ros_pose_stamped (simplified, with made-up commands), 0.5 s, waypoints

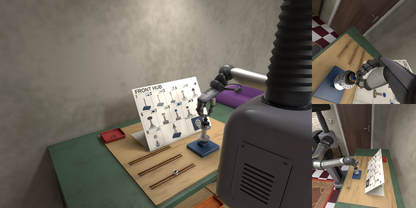R 397 -360 187, 0 1 -100, 42 91 1, 19, tips 12 22 105, 20 55 105, 5 53 105, -8 34 54. Base. Camera -14 341 549, 67 -65 -37, -70 -72 -1
pose: {position: {x: 0.3973, y: -0.3601, z: 0.1870}, orientation: {x: -0.214, y: -0.977, z: -0.003, w: 0.000}}
gripper: {position: 0.0191}
thumb: {thumb_x: 0.0124, thumb_y: 0.0223, thumb_z: 0.1048}
index: {index_x: 0.0197, index_y: 0.0547, index_z: 0.1054}
middle: {middle_x: 0.0051, middle_y: 0.0533, middle_z: 0.1053}
ring: {ring_x: -0.0081, ring_y: 0.0339, ring_z: 0.0535}
base: {forward: 0.0000, left: 0.0000, turn_left: 0.000}

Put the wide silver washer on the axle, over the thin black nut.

pose: {position: {x: 0.3974, y: -0.3608, z: 0.1756}, orientation: {x: -0.214, y: -0.977, z: -0.003, w: 0.000}}
gripper: {position: 0.0159}
thumb: {thumb_x: 0.0125, thumb_y: 0.0246, thumb_z: 0.1046}
index: {index_x: 0.0201, index_y: 0.0527, index_z: 0.1055}
middle: {middle_x: 0.0051, middle_y: 0.0532, middle_z: 0.1053}
ring: {ring_x: -0.0081, ring_y: 0.0339, ring_z: 0.0534}
base: {forward: -0.0001, left: 0.0001, turn_left: 0.000}
